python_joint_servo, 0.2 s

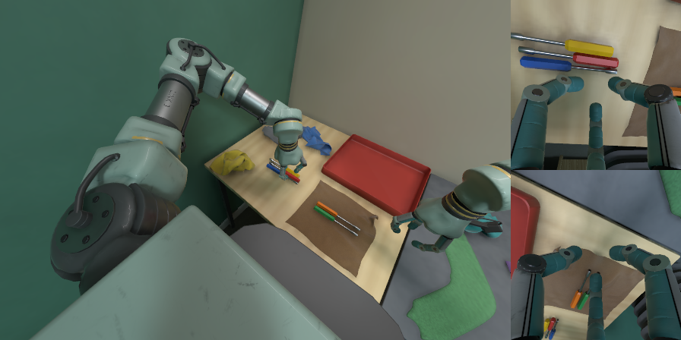R joints 99 36 -111 104 -112 86 50, 493 -176 106, 0 0 -100, -99 16 0, 40, tips 0 -28 147, 24 14 147, -24 14 146. L joints 104 44 -125 113 -117 64 2, 491 217 76, 18 -8 -98, 59 -79 17, 36, tips 0 26 147, 23 -13 146, -23 -13 146. Torso joints 361. Base. Camera 86 49 590, 49 41 -77, 64 -77 0
right.servo_j([1.734, 0.621, -1.945, 1.808, -1.950, 1.508, 0.872])
right.gripper.move(0.040)
right.move_thumb(0.000, -0.028, 0.147)
right.move_index(0.024, 0.014, 0.147)
right.move_middle(-0.024, 0.014, 0.146)
left.servo_j([1.820, 0.759, -2.187, 1.978, -2.048, 1.117, 0.028])
left.gripper.move(0.036)
left.move_thumb(0.000, 0.026, 0.147)
left.move_index(0.023, -0.013, 0.146)
left.move_middle(-0.023, -0.013, 0.146)
torso.move(0.361)
base.move(0.000, 0.000, 0.000)

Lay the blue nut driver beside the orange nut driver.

right.move_middle(-0.024, 0.014, 0.147)
left.servo_j([1.804, 0.800, -2.176, 1.995, -2.115, 1.149, 0.213])
